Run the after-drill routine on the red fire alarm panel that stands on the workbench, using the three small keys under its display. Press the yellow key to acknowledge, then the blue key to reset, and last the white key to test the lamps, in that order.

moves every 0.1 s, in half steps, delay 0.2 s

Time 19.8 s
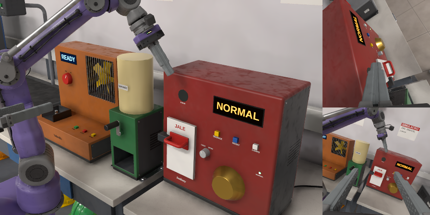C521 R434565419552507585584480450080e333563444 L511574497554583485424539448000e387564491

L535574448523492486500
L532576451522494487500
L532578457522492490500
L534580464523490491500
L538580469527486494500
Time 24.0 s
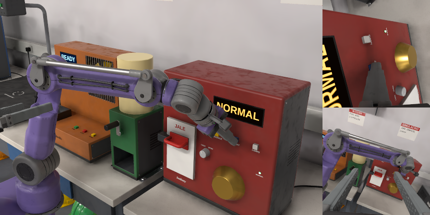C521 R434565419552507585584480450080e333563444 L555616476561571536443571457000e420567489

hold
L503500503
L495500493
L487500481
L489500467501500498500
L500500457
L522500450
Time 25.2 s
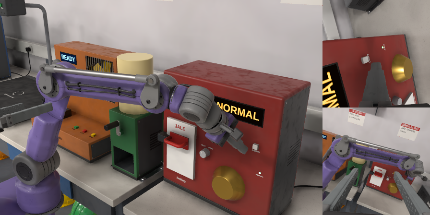C521 R434565419552507585584480450080e333563444 L562616462560570538444571458000e431573483

L518498516
L515500513
L509500508
hold
L505500504
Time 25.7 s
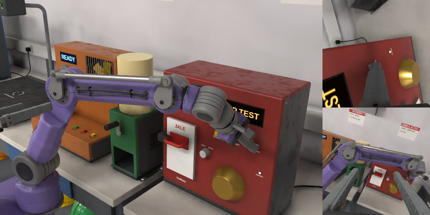C521 R434565419552507585584480450080e333563444 L567616465560570539444571458000e434575482

hold
L503500503
L495500493
L486500483
L475500471
L465500461500502500540
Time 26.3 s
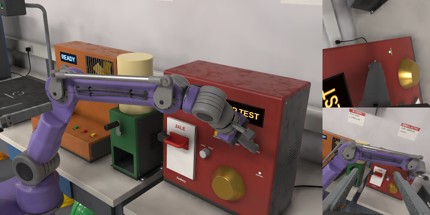C521 R434565419552507585584480450080e333563444 L566616463560570539444572458000e433574482

L455500451500502500540
L449500445500500500540
L448500444500500500540
L449500445500500500540
L459500453500500500540
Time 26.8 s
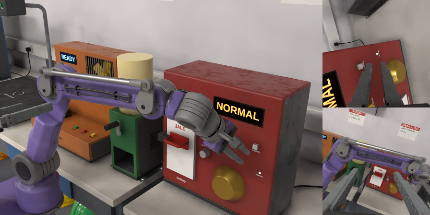C521 R434565419552507585584480450080e333563444 L554616450561570538444572459033e427572481

L469500465499500502532
L480502477
L489502488500502503500
L495500496
hold
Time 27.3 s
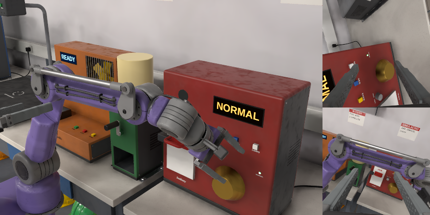C521 R434565419552507585584480450080e333563444 L546616442560570538443571459079e425571480

hold
hold
hold
hold
hold
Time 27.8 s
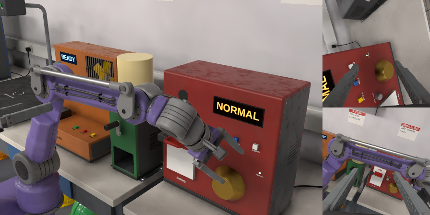C521 R434565419552507585584480450080e333563444 L546616442560570538443571459079e425571480

hold
hold
hold
hold
hold
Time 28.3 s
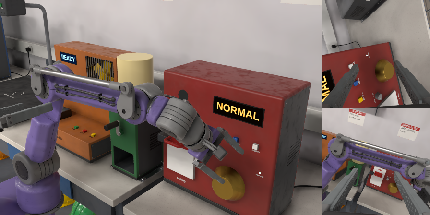C521 R434565419552507585584480450080e333563444 L546616442560570538443571459079e425571480

done
